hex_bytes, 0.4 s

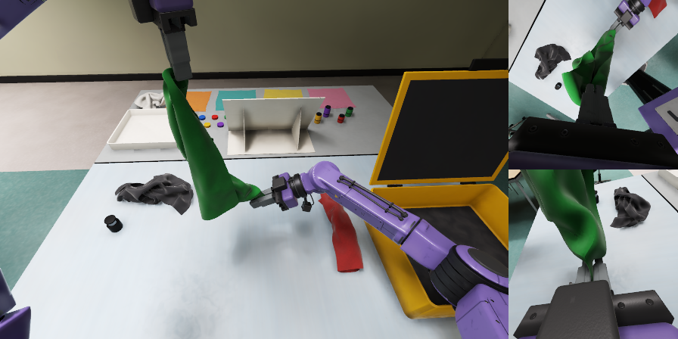R 2 551 401, -88 47 -4, -5 0 100, 7. L -125 160 391, 0 100 0, 55 0 -84, 2. Base. Head 9 46. Camera 720, 0 72 70, 100 0 0

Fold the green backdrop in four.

8C27F85127F750D806FFF6B9740899800800800F9F800800800800800
